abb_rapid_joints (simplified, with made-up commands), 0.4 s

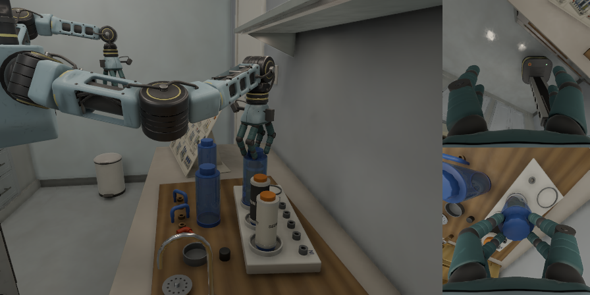R joints 65 58 -50 74 72 -104 7, 527 -433 210, 0 0 -100, 100 5 0, 37, tips 19 -27 131, 19 27 131, -19 26 131, -19 -27 131. L joints -23 130 27 103 -55 81 -63, 448 319 325, 0 0 -100, 0 -100 0, 112, tips 19 66 131, 19 -66 131, -19 -66 131, -19 66 131. Torso joints 749. Base. Camera -50 -930 470, 63 71 -32, 74 -67 0
T_ROB_R: MoveAbsJ [65.3,57.8,-49.8,74.5,71.8,-104.1,6.8], v10, fine, tool0;
T_ROB_R: g_MoveTo 37.4;
T_ROB_R: Set_thumb [19.0,-26.7,130.7];
T_ROB_R: Set_index [18.6,26.9,130.9];
T_ROB_R: Set_middle [-18.6,26.4,130.6];
T_ROB_R: Set_ring [-18.6,-26.7,130.6];
T_ROB_L: MoveAbsJ [-22.8,129.8,26.9,103.0,-54.8,80.8,-62.5], v10, fine, tool0;
T_ROB_L: g_MoveTo 111.7;
T_ROB_L: Set_thumb [18.6,66.1,131.0];
T_ROB_L: Set_index [18.6,-66.1,131.0];
T_ROB_L: Set_middle [-18.6,-66.1,131.0];
T_ROB_L: Set_ring [-18.6,66.1,131.0];
Set_torso [749.3];
Set_base [0.0,0.0,0.0];

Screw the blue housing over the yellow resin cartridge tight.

T_ROB_R: MoveAbsJ [66.9,58.4,-52.3,74.3,73.4,-103.1,-57.0], v30, fine, tool0;
T_ROB_R: g_MoveTo 38.0;
T_ROB_R: Set_thumb [19.0,-26.7,130.8];
T_ROB_R: Set_index [18.6,26.8,130.9];
T_ROB_R: Set_middle [-18.6,27.1,130.6];
T_ROB_R: Set_ring [-18.6,-27.1,130.6];
